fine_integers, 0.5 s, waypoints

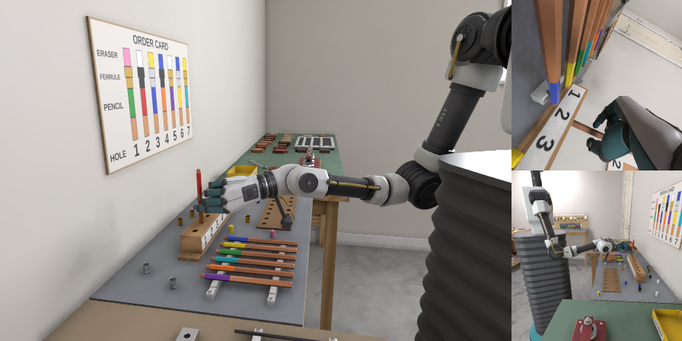R 587 -324 977, 83 -52 -21, 54 84 6, 10, tips 15 29 124, 16 64 125, 6 44 68, -10 41 60, -22 40 55. Base. Camera 612 414 1254, -20 -95 -26, -98 21 -1
58682,-32434,97749,5462,17116,-3582,961,1481,2930,12416,1561,6371,12541,649,4412,6787,-1028,4116,6037,-2202,4022,5490,0,0,0

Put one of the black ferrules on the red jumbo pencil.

55849,-31516,97704,5913,17326,-3391,1161,1488,2848,12417,1482,6542,12579,653,4478,7207,-1017,3937,6523,-2110,3873,5879,-1,2,3
